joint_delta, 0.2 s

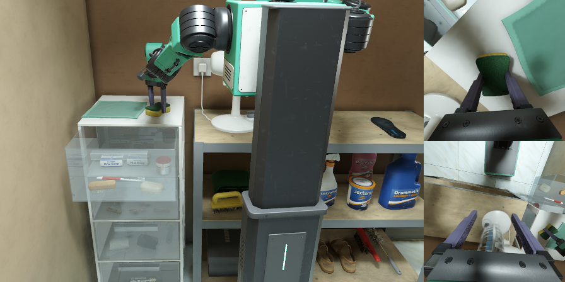R joints 96 33 -80 97 -83 102 -115, 387 -49 1125, 0 0 -100, 0 100 0, 80. L joints 53 23 -33 50 41 -91 -28, 577 312 902, 4 -3 -100, 59 81 0, 46. Torso joints 841. Camera -829 289 1350, 91 -13 -39, -13 -99 3

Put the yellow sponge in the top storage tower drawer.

L491505506514500500502497
